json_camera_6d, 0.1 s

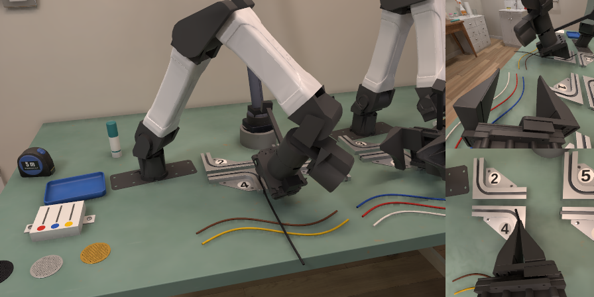R 81 45 798, -21 49 84, 92 -21 34, 2. L 352 1 707, -80 45 -40, -52 -19 83, 75. Camera 1244, -3 -89 -46
{"right": {"position": [0.081, 0.045, 0.798], "rotation": [-0.347, -0.844, 0.409, 0.915, -0.209, 0.344], "gripper": 0.002}, "left": {"position": [0.352, 0.001, 0.707], "rotation": [-0.299, -0.874, -0.383, -0.521, -0.187, 0.833], "gripper": 0.075}}

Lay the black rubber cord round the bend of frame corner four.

{"right": {"position": [0.082, 0.041, 0.801], "rotation": [-0.454, -0.805, 0.382, 0.853, -0.270, 0.446], "gripper": 0.000}, "left": {"position": [0.352, 0.001, 0.707], "rotation": [-0.299, -0.874, -0.383, -0.521, -0.187, 0.833], "gripper": 0.075}}
